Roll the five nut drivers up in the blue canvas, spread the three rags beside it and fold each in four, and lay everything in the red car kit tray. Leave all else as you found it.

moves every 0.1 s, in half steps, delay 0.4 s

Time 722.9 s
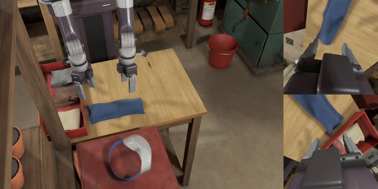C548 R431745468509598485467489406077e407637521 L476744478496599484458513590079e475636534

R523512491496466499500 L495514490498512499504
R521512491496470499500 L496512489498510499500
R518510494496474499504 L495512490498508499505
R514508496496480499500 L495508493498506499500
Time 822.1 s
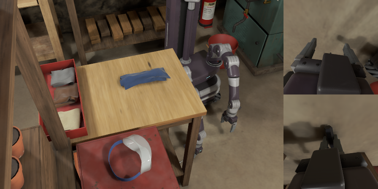C548 R575968519485598489551498414021e570859567 L640938561497600492452505588091e636830612

R549440531
R554438535501502498500
R556438536503502497500
R556444536
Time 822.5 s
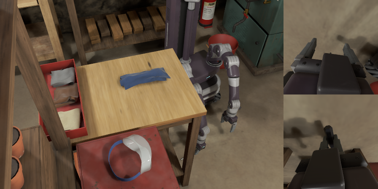C548 R580958521485598489551498414021e572850569 L640938561497600492452505588091e636830612

R553450534503500497500
R542460528
R530470520501502498500
R517484511
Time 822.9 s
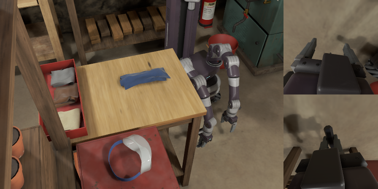C548 R592946529487599490550498413021e578839575 L640938561497600492452505588091e636830612

hold
R500498500
hold
hold
